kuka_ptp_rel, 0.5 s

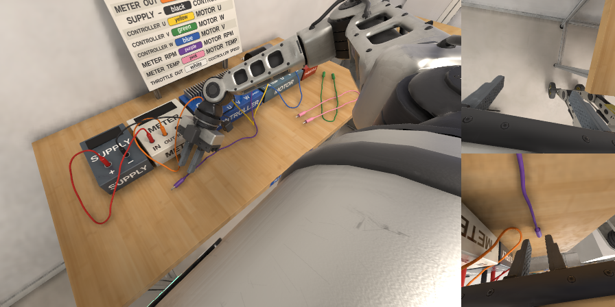R joints 82 59 -114 105 126 -42 100, 373 -148 48, -10 67 -74, -99 -14 0, 25. L joints -25 66 51 127 83 -111 10, 294 429 216, 20 -3 -98, -15 -99 0, 110. Torso joints 479. Base. Head -43 54. Camera 93 -49 482, 43 -39 -81, -68 -73 0

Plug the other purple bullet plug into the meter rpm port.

R: PTP_REL {A1 3.09, A2 -4.56, A3 -5.81, A4 2.66, A5 -4.30, A6 7.45, A7 7.77}
L: PTP_REL {A1 0.23, A2 0.36, A3 0.21, A4 -0.09, A5 0.45, A6 -0.28, A7 0.23}
SET_torso({t1 -2.8})
